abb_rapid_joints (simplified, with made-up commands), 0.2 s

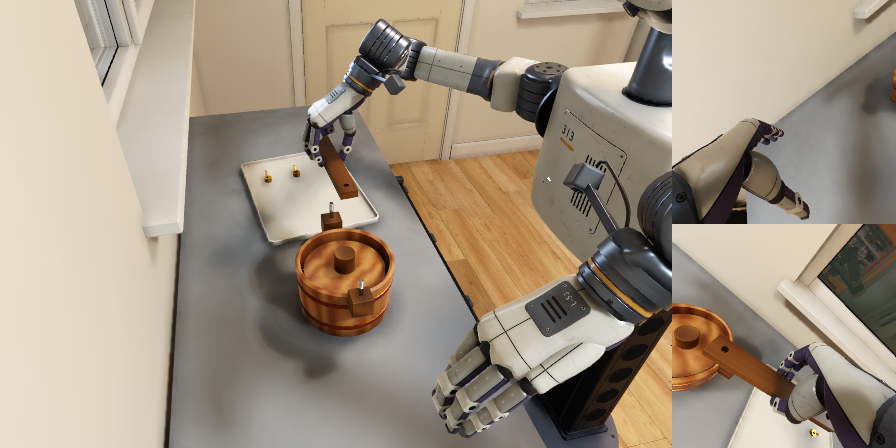R joints 85 56 -62 122 68 -93 56, 511 -209 210, 0 0 -100, 100 7 0, 27, tips 15 26 124, 24 68 125, 6 68 125, -10 43 56, -22 42 51. L joints 122 80 -89 118 -92 87 -142, 461 360 283, 0 0 -100, -100 0 0, 96, tips 15 12 123, 21 -106 124, 4 -106 125, -13 -107 122, -28 -104 102. Torso joints 609. Camera 670 584 694, -16 -76 -63, -98 21 0
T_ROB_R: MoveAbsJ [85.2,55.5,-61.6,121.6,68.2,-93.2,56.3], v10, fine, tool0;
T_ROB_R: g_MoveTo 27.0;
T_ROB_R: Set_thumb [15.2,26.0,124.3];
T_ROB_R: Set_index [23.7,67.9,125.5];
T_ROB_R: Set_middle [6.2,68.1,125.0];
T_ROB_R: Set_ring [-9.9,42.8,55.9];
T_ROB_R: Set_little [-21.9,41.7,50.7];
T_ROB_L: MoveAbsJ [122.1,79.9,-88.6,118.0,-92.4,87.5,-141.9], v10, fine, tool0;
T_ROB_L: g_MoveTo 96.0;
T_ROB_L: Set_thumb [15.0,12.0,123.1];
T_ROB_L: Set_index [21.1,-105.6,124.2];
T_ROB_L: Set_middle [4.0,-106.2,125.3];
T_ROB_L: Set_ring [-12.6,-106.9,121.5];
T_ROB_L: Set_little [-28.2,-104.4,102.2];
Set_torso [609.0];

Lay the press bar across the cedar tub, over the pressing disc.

T_ROB_R: MoveAbsJ [87.6,45.1,-63.3,119.3,65.9,-98.5,63.3], v300, fine, tool0;
T_ROB_R: g_MoveTo 12.2;
T_ROB_R: Set_thumb [16.2,42.9,119.5];
T_ROB_R: Set_index [22.6,58.7,123.3];
T_ROB_R: Set_middle [5.7,60.7,122.6];
T_ROB_R: Set_ring [-9.9,42.9,55.7];
T_ROB_R: Set_little [-21.5,41.8,50.6];
T_ROB_L: MoveAbsJ [122.1,80.0,-88.6,118.0,-92.4,87.4,-141.9], v10, fine, tool0;
